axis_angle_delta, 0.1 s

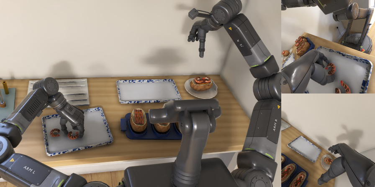R 560 -201 1227, 0 0 -100, 100 0 0, 96, tips 15 -12 123, 21 106 124, 4 106 125, -13 107 122, -28 104 102. L 469 278 881, 0 0 -100, 43 90 0, 28, tips 15 -17 124, 15 -77 125, 6 -43 74, -10 -40 66, -21 -39 59. Base. Camera -295 252 1732, 74 -22 -63, -20 -97 11

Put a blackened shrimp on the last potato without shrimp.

right position: 0.0 0.0 0.0; rotation: 0.92 -0.39 -0.11 0.1
left position: 0.0 0.0 0.0; gripper: 2.3; thumb: 0.0 -0.4 0.0; index: 0.0 0.5 0.0; middle: 0.0 0.0 0.0; ring: 0.0 0.0 0.0; little: 0.0 0.0 -0.1
base: 0.0 0.0 0.0
